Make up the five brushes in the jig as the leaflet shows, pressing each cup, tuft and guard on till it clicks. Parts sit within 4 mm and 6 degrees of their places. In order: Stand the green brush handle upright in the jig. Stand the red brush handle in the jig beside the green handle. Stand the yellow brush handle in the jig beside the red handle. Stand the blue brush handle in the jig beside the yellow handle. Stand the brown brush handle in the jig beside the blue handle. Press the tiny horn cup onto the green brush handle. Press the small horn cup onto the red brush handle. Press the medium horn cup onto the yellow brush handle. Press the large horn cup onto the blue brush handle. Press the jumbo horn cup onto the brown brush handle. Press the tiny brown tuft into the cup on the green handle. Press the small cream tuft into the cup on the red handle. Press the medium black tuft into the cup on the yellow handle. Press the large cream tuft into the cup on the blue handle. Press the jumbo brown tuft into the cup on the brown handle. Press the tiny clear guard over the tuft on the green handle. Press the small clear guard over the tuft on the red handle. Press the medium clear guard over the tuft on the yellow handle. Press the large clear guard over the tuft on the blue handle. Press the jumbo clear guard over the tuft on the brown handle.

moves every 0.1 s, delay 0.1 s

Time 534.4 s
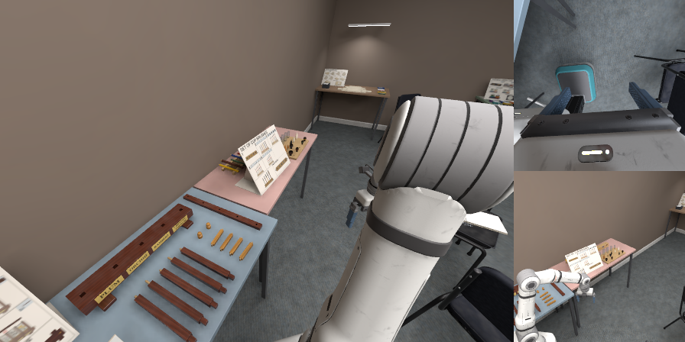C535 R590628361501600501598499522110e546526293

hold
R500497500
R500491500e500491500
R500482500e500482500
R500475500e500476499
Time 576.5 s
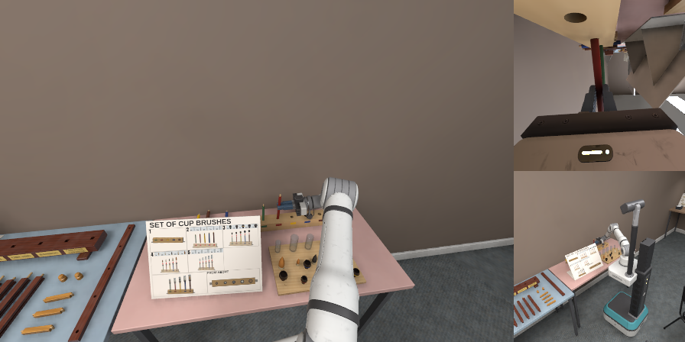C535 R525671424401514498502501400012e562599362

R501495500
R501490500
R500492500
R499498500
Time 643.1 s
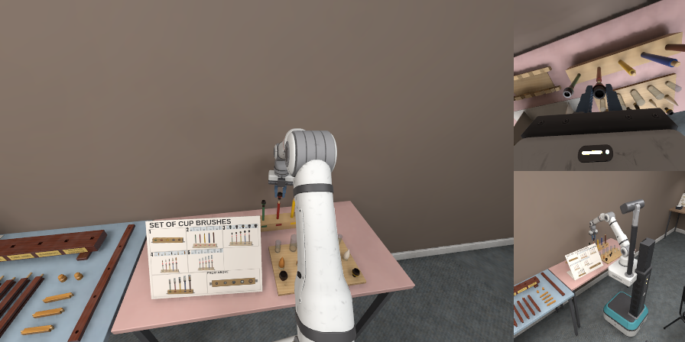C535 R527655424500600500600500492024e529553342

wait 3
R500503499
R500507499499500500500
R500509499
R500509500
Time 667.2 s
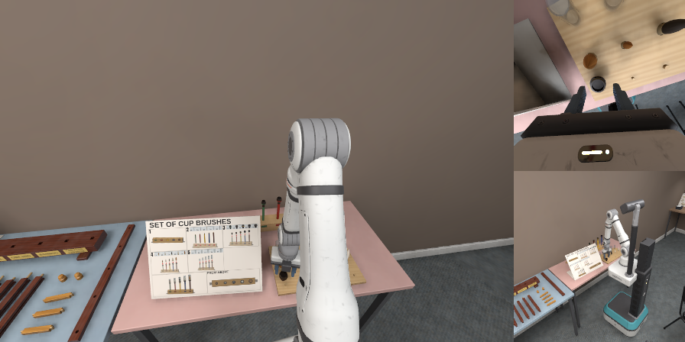C535 R527691353500600500599500485051e528543331

R499510501
R498519501
R498520501
R499513500
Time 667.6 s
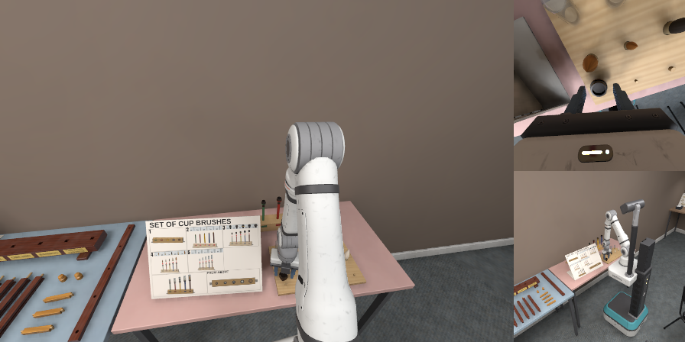C535 R527696353500600500599500485051e528546334

R500506499
hold
hold
R500499500500500500460
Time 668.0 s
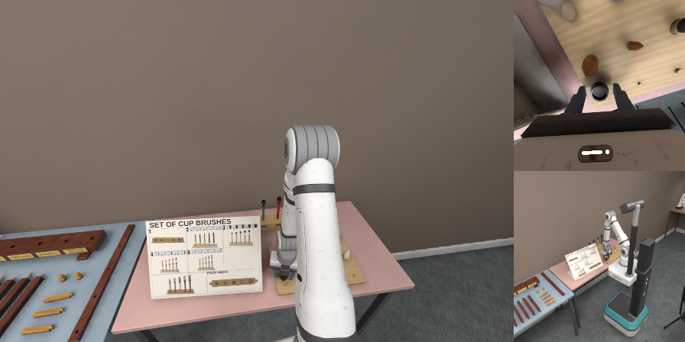C535 R527699353500600500599500484051e527549338

R500499500500500500460
R500500500500500500460
R500500500500500500460
R500500500500500500466
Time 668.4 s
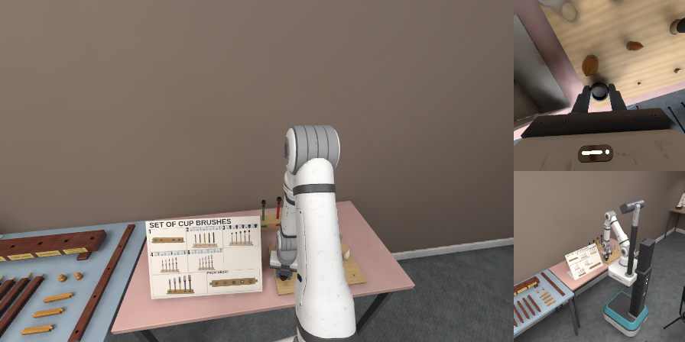C535 R527699353500600500599500485033e527549338

hold
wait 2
R501488500
R503475501
R510463502
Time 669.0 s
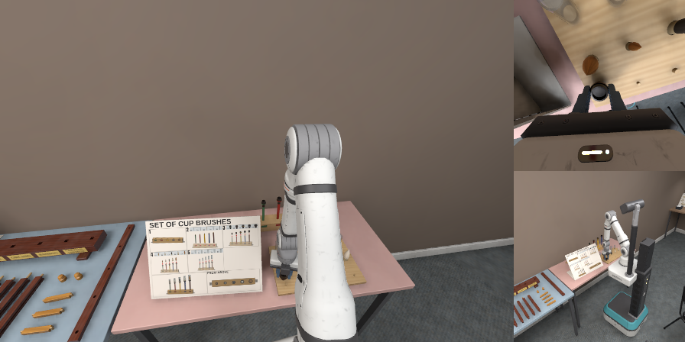C535 R527694353500600500599500485033e528545333

R519458503
R530457506
R539459509
R545461515499500500500
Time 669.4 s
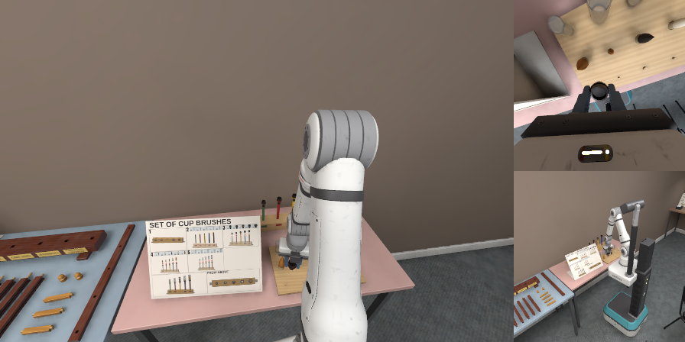C535 R536679355500600501599500485033e533536322

R548462522
R547464532
R544467542
R538472550
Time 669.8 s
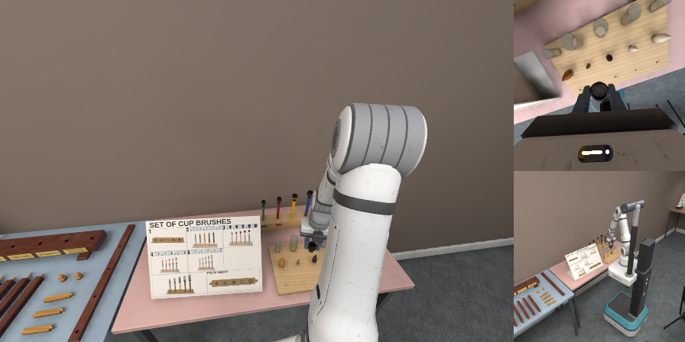C535 R557662368500600500599500485033e542532312

R534476556
R529479559501500500500
R526482561
R524484563
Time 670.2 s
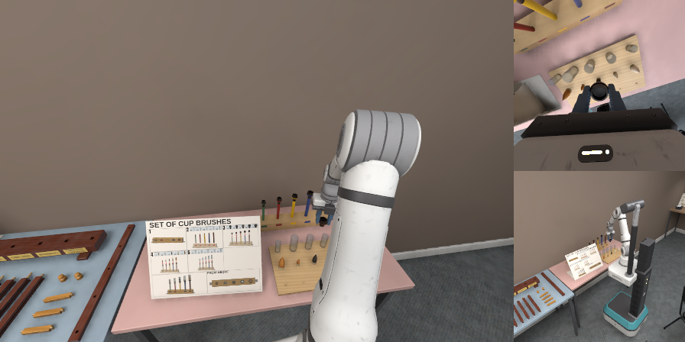C535 R569653391500600500599500485033e547538322

R522485564
R521486563
R520487561
R518490555
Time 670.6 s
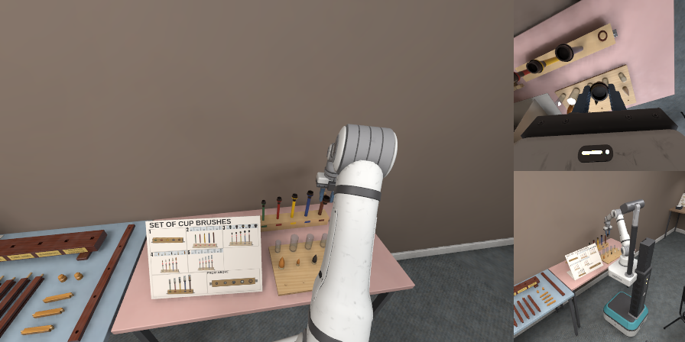C535 R577648413500600499599500485033e551547333

R515494547
R511500534
R507505521
R503506509
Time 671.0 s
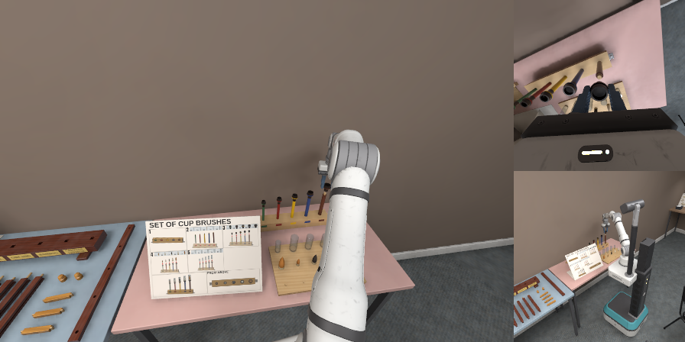C535 R582646430500600500599500484033e555561345

hold
hold
hold
hold
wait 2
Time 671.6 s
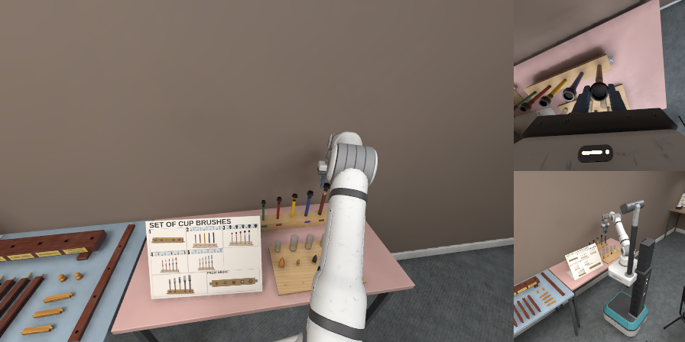C535 R583647432500600500599500484033e555564347

R500503500
R500506500499500500500
R500509500
R500509500
R500508500
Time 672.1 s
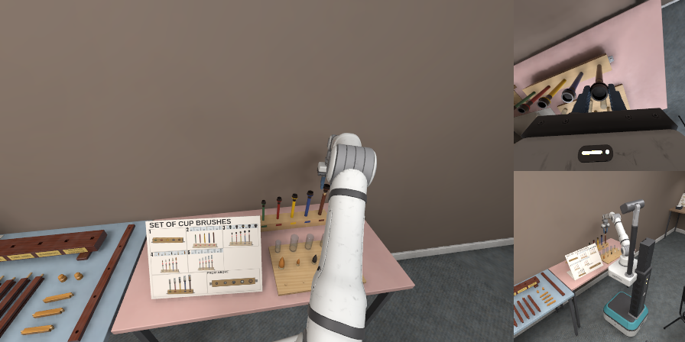C535 R583650432500600499599500484033e556565348

R500508500
R500509500
R500510500
R500510499
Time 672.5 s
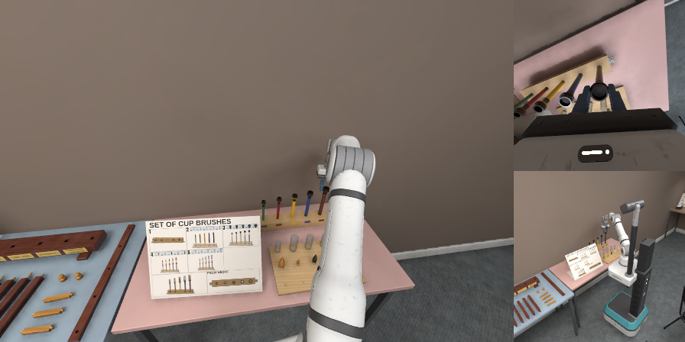C535 R583654432500600499599500484033e556566349

R500510499
hold
hold
R500505500
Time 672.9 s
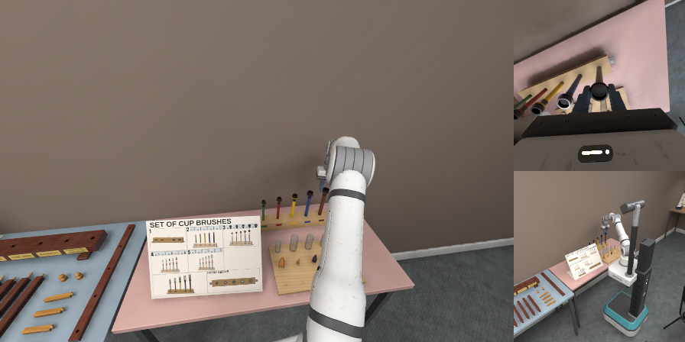C535 R583654432500600500599500484033e556566349

R500500500
R500497500
R499495500
hold
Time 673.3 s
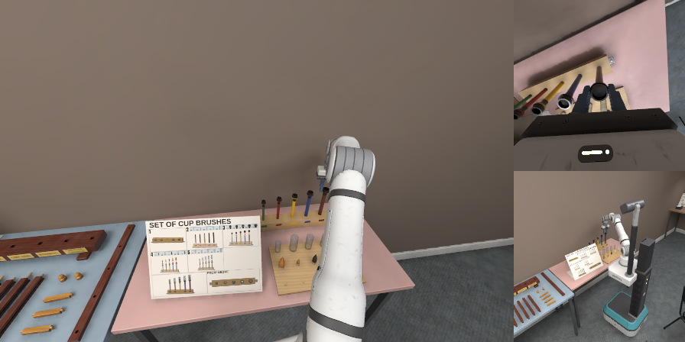C535 R583654432500600499599500485033e556566348

hold
hold
hold
R500499499
hold
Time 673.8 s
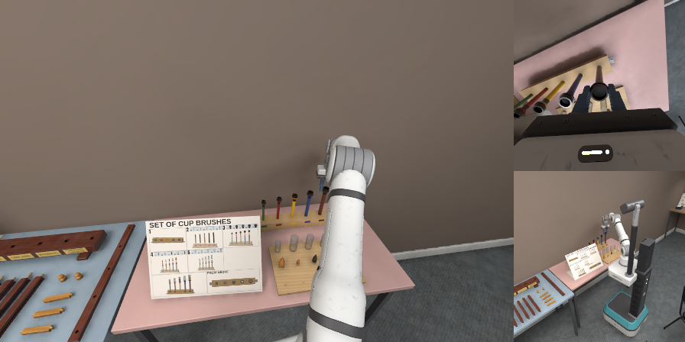C535 R582653432500600499599500484033e556566348

hold
hold
R500502500
R500504500500500500511
hold
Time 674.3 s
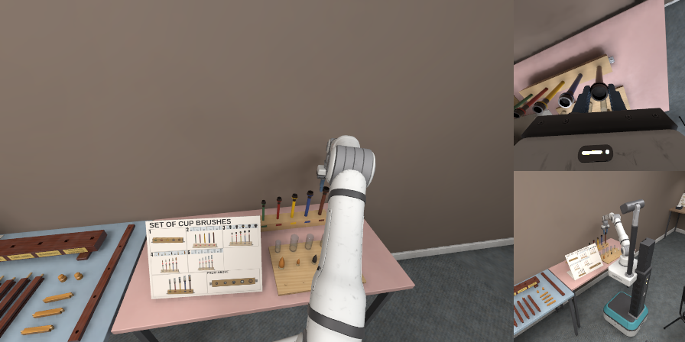C535 R583654432500600500599500484033e556566348

hold
hold
hold
hold
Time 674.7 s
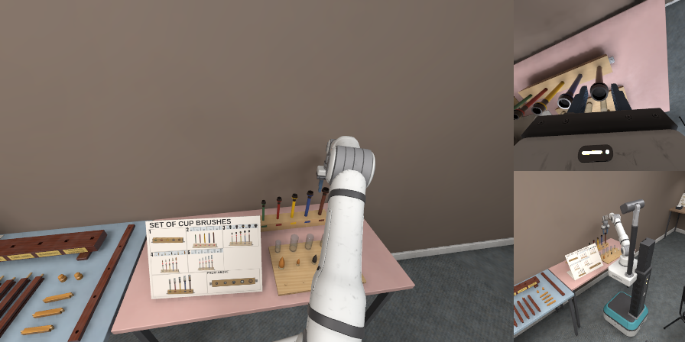C535 R582654432500600500599500485044e556566349

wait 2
R500489499
R499481495
R494486480
R489501462500500500485
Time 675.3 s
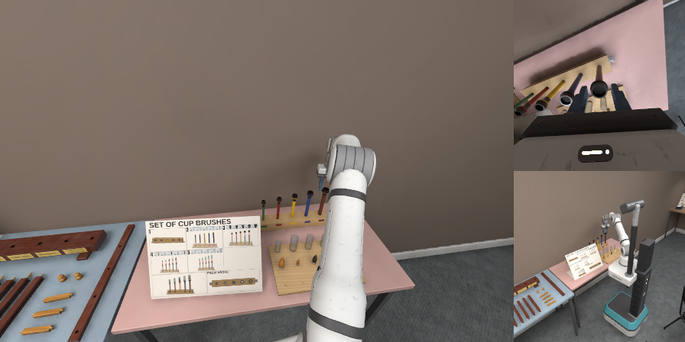C535 R582649430500600500599500485044e555562345

R485515450
R482523446
R479528445
R477529445
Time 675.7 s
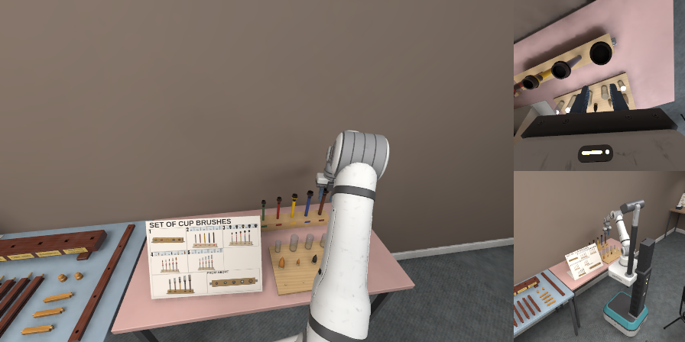C535 R577655414500600500599500485034e552551337

R474529447
R471529449
R466529452
R463528454
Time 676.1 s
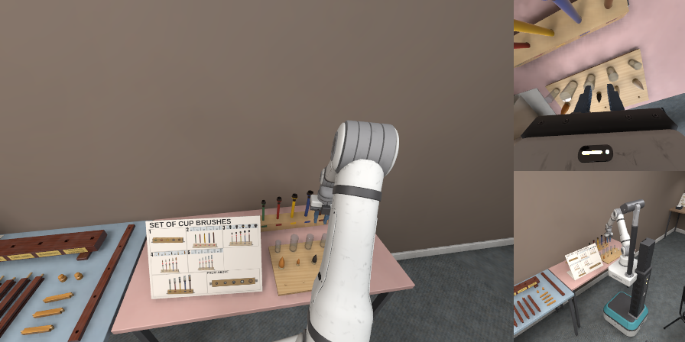C535 R567667392500600500599500485029e548544329

R463527459500500500500
R466526464
R470525470
R474525475
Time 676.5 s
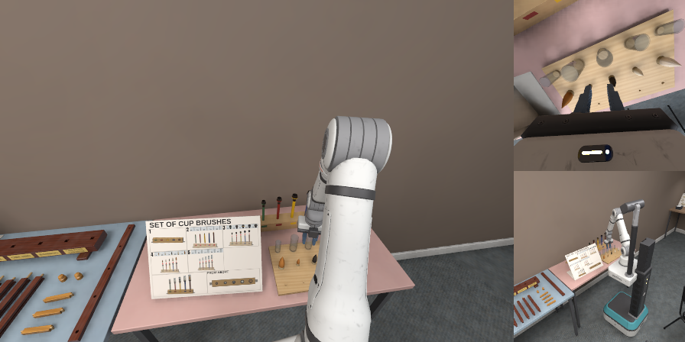C535 R551680374501600500599500485029e541541328

R483522484
R491518491
R497510497
hold
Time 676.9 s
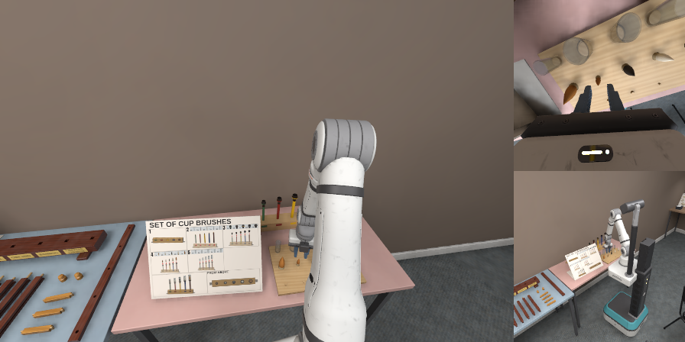C535 R544688368500600500599500485029e539544332

hold
hold
hold
R500510501
R499521501
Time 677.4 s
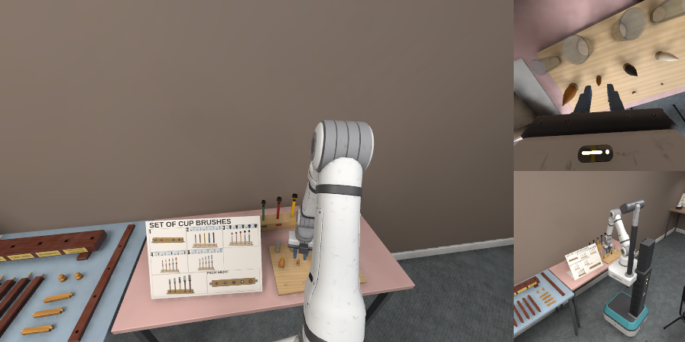C535 R544688368500600500599500485029e540545333

R499527501
R500525501
R500517500
R500510500
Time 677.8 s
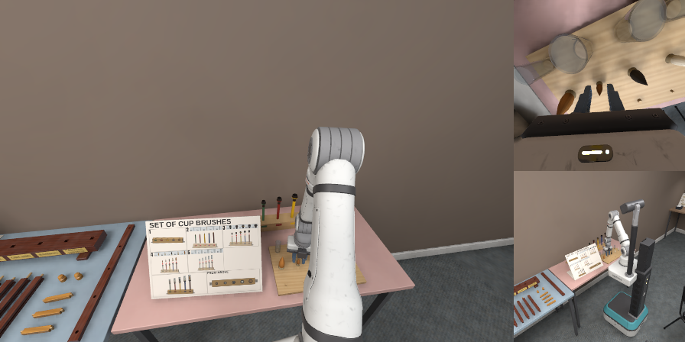C535 R544697368500600500599500485029e540551339

hold
hold
hold
R500500500500500500471
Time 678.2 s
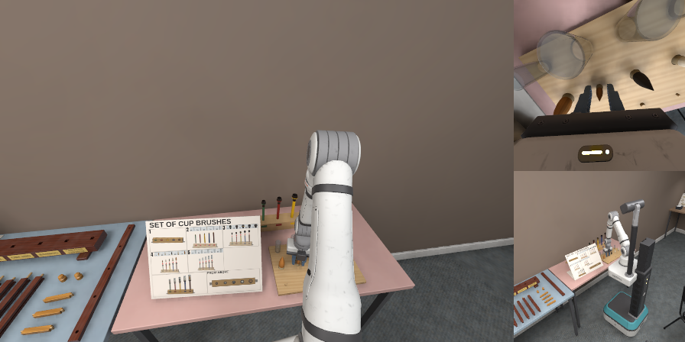C535 R544700368500600500599500485029e540553341

hold
hold
hold
hold
hold
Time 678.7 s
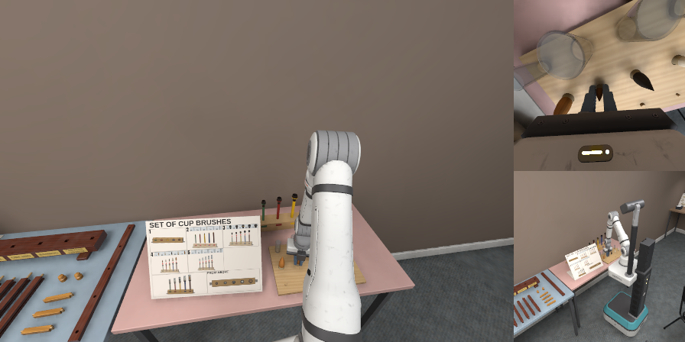C535 R544700368500600500599500485011e540553342

hold
hold
R500489500
R499477501
R494465505
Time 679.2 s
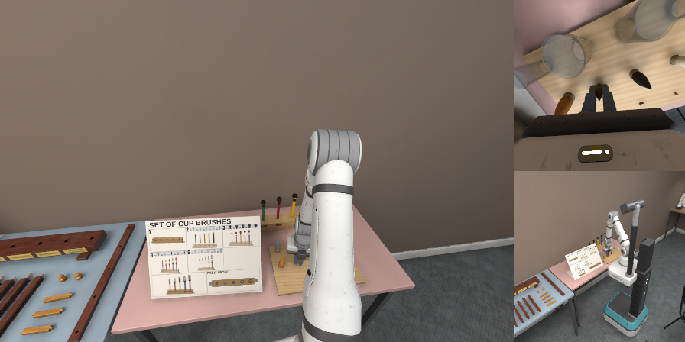C535 R544698368500600500599500485011e540552340

R487461510
R480460517
R474461521
R468461527
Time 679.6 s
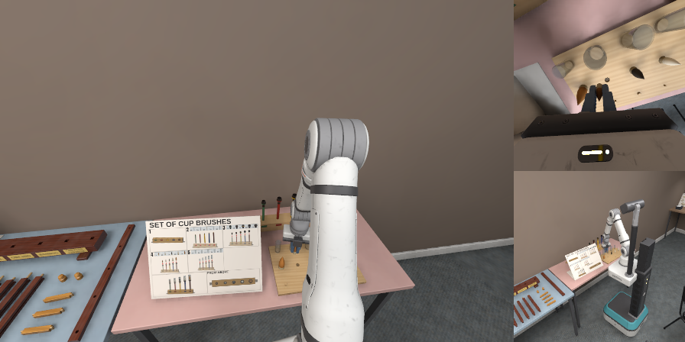C535 R538682373500600500599500485011e536543331

R465461531
R464462536
R465463539
R468465544
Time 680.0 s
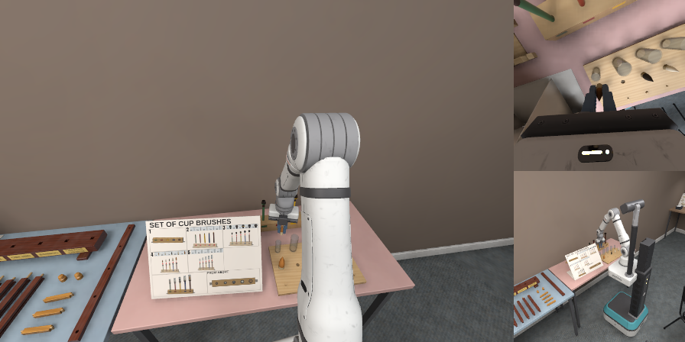C535 R522664388500600500599500485011e527539325

R471468547
R477473550
R481478551
R485483548
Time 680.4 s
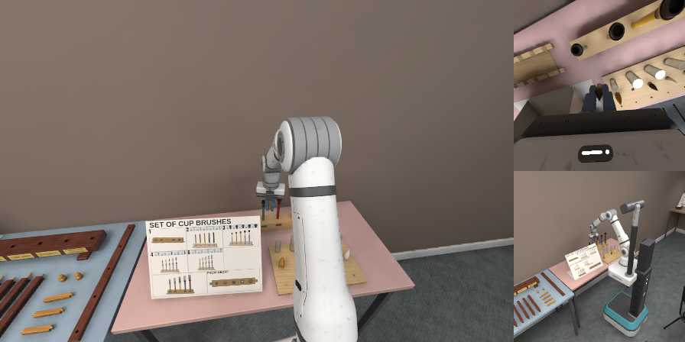C535 R513654405500600500599500485011e523542329

R487488542
R491497529
R495504518
R498505508
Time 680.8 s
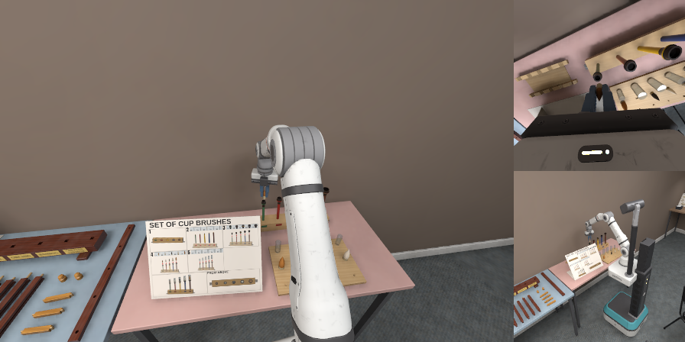C535 R508650420500600499599500484011e520550338

hold
hold
hold
hold
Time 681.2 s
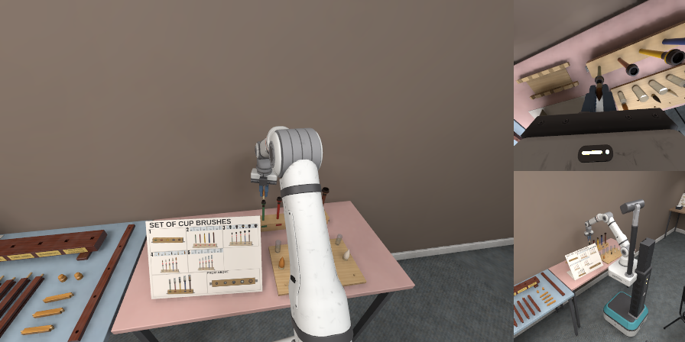C535 R508651421500600500599500484011e520551340

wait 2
R500504500
R500507500499500501500
R500510500
R501509500
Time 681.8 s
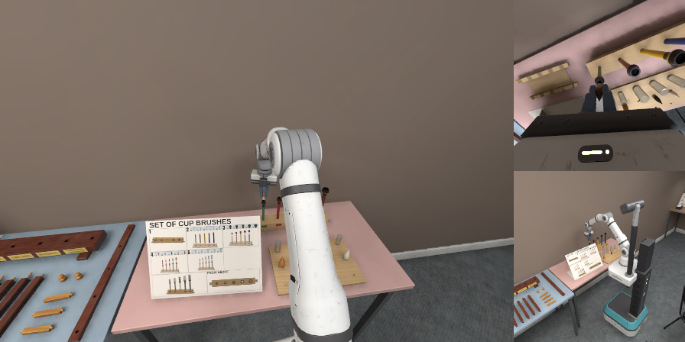C535 R508653421499600499599501484011e520552340

R501508499
R500507499
R500507500
R500508500
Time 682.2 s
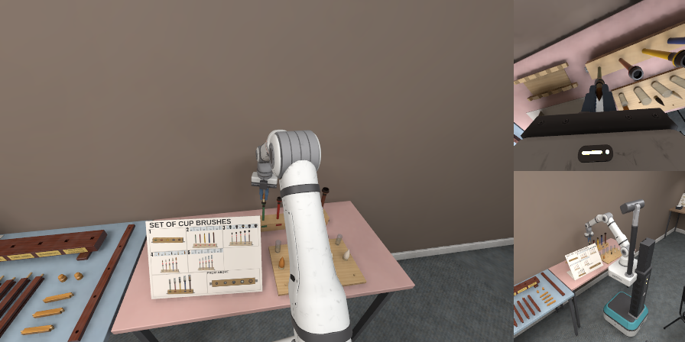C535 R508657421499600499599501484011e520554342

R500509500
R500510499
R500510499
R500509500
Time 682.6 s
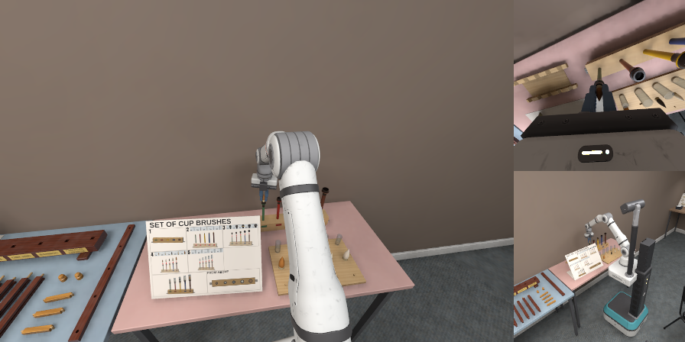C535 R508658422499600500599501484011e520554343

R500504500
R500499499
R500496499
R500494499
